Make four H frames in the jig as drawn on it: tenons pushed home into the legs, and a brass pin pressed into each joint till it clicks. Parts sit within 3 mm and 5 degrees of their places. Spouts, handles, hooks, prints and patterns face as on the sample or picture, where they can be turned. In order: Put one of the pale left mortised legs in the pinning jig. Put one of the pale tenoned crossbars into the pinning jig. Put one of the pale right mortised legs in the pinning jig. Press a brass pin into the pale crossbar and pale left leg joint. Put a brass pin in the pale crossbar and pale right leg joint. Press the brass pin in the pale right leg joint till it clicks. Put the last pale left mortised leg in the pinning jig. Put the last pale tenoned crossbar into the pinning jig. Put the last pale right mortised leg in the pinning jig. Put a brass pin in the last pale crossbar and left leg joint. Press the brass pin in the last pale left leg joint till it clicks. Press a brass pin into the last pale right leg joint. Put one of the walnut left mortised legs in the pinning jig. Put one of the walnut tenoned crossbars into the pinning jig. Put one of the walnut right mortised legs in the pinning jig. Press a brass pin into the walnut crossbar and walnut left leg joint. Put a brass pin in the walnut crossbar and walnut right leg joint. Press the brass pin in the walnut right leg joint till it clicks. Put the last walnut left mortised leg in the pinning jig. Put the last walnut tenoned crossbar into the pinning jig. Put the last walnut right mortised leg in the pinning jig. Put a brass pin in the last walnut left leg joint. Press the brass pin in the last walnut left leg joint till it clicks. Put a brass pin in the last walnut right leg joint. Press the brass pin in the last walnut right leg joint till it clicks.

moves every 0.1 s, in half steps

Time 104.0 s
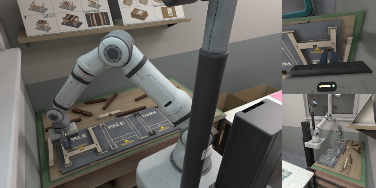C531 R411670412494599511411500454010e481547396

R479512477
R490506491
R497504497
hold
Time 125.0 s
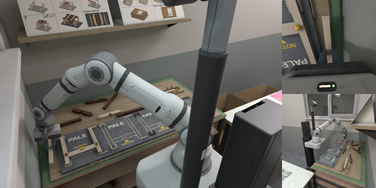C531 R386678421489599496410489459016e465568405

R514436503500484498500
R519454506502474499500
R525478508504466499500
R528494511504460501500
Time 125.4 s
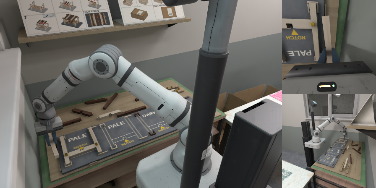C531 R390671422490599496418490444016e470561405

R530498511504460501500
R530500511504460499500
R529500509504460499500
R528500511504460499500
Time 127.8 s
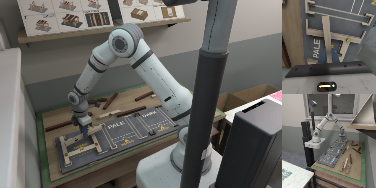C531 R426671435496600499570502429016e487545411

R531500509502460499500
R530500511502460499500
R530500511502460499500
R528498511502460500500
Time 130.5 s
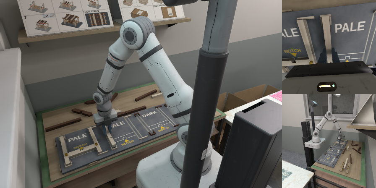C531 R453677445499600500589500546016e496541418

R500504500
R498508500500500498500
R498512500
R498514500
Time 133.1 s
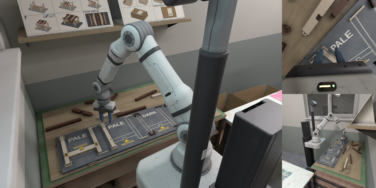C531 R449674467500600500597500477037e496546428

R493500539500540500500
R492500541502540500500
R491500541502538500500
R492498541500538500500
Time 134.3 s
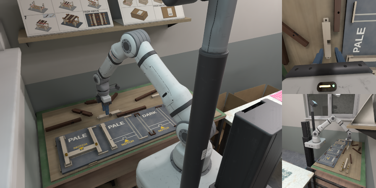C531 R444676491500600500549501413037e494557441

R498510510500510500500
R497506503500504500500
R500504502
hold
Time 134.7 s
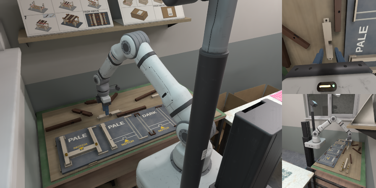C531 R444677492500600500547501412037e493558442

hold
hold
R500512500
R500526500
R500534500
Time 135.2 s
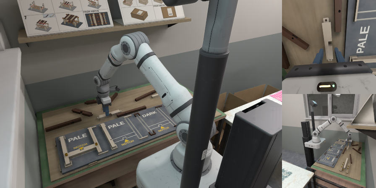C531 R444679492500600500547501412037e492560443

R500528500502500500462
R500518498
R500510498
hold
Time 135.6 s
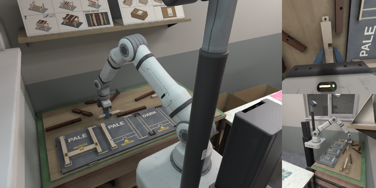C531 R444684492500600501547501412029e491562444

hold
hold
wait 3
R500482500
R503462497
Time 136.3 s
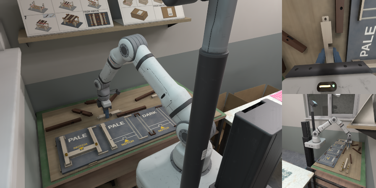C531 R444683492500600501547501412024e491561443

R510448484
R523450464
R537466439
R548486419
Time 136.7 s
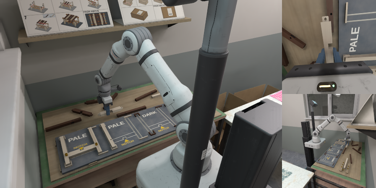C531 R447675488499600502547502412024e496552437

R554498410
R554500408
R556498408
R556500408498502500500
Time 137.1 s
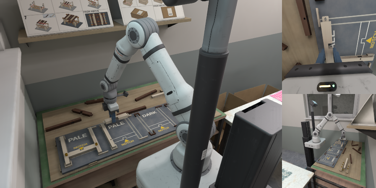C531 R459674467499600502547502412024e501543428

R554500408
R554502410
R548504419
R541510431
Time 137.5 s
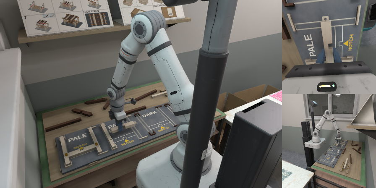C531 R469675449499600501546501411024e506536419

R527512453
R517512473
hold
R503504497
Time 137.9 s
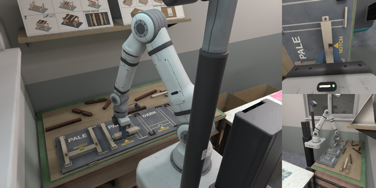C531 R473677442499600501546501411024e506535417

R500502500
hold
hold
hold
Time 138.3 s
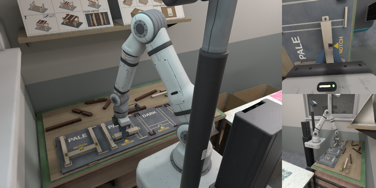C531 R473677442499600501546501411024e506535418

R500512500
R498524500
R498524500500500498500
R496514499
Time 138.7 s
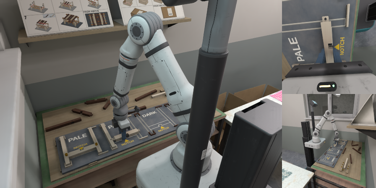C531 R473681442500600501546501411024e503538419

R493506494
R487502493
R482502490
R476502488
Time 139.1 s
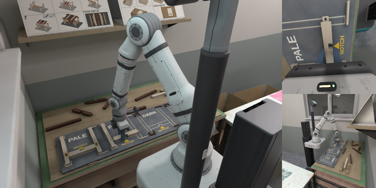C531 R472682441501600501546501411024e501538419

R470502487
R472502487
R478502491
hold
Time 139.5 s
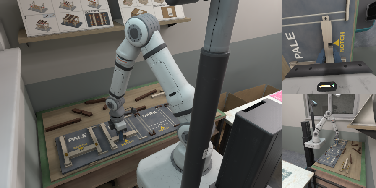C531 R469682440502600501546500411025e500539418

R489500495
R498500500499500506510
R500500500
hold
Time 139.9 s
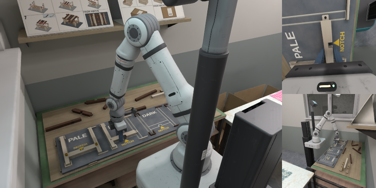C531 R469682440500600501546501411034e500539418

hold
R500500500
hold
hold
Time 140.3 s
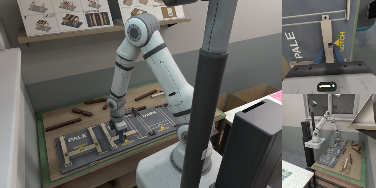C531 R469682440500600501546501411035e500539418

R501486502
R503472505
R510462519
R522466536500500500495
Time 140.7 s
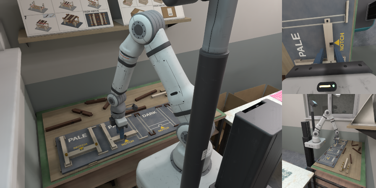C531 R471676442499600501546501411035e504536417

R536480566
R548492585
R554500597
R557500597
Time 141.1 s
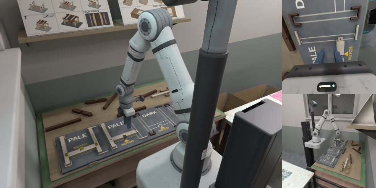C531 R480675460499600501546501411030e511536424

R557500597
R557500599
R557500599500498498500
R555500599
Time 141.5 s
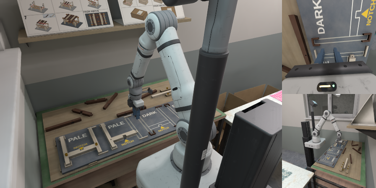C531 R492674480500600500547500411030e518538434

R555500599
R556500597
R557500597
R557500597
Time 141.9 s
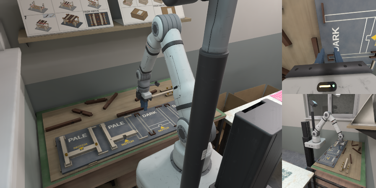C531 R504674500500600500547500412030e524543444

R555500599
R555498599
R555500599
R556500597
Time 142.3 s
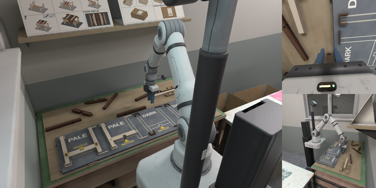C531 R515674520500600500547500412030e530550455

R556500597
R556500597
R555500599
R556502597
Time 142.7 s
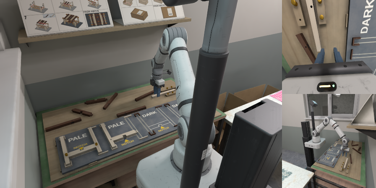C531 R526674540500600500547500411030e536559465

R550506587502498500500
R541510571
R528512548
R516512528
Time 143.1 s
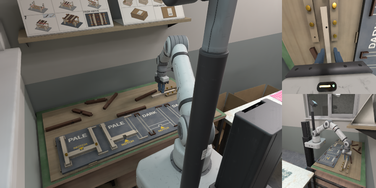C531 R534676553500600501547500412030e540570472

R506508512
R501504502500500500500
R500500500
hold
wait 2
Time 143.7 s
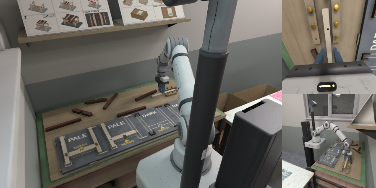C531 R534677554500600501547501412030e541572474

R500512500
R500524500
R500532500
R500528500500500500470
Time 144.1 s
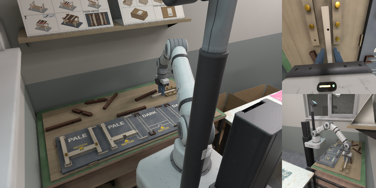C531 R534682554500600501547501412030e540574475

R500520498
R500510500
hold
hold
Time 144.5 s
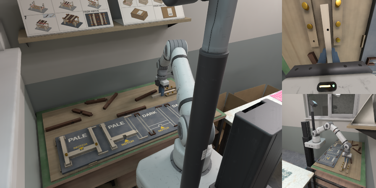C531 R534684554500600501547500412016e540576476

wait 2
R500482500
R499464498500502500500
R491448486500508500500
R484450470500516500500
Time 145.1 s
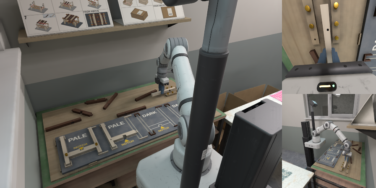C531 R534678553500600501545500411016e540572473

R472466451500526500500
R466486435500534500500
R461498427500538500500
R460498425498540501500
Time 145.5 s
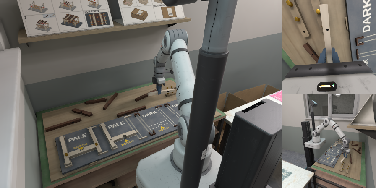C531 R528674543500600501529501404017e537561466

R458498425498540501500
R460500425498538500500
R460500425500538500500
R459500427500540500500
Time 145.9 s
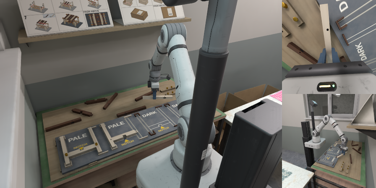C531 R520674528500600501501501400016e533553459

R459498427500540500500
R459498427498538500500
R460498425498538500500
R460500425500540500500
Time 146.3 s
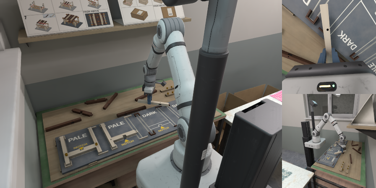C531 R511674511500600501470501404016e528547451

R459500427500540500500
R459500427500540502500
R460500425498538501500
R460498425500538500500
